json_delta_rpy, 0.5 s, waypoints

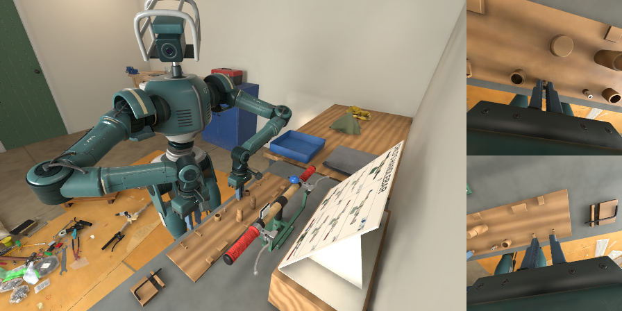R 356 -243 126, 0 0 -100, 0 -100 0, 22. L 315 50 28, 1 0 -100, 0 -100 0, 8. Base. Camera 769 -539 656, -56 67 -49, 77 64 0

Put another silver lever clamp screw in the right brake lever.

{"right": {"position": {"x": -8.8, "y": 46.1, "z": -4.7}}, "left": {"position": {"x": 16.0, "y": 13.1, "z": 60.4}, "grip": 0.00}}
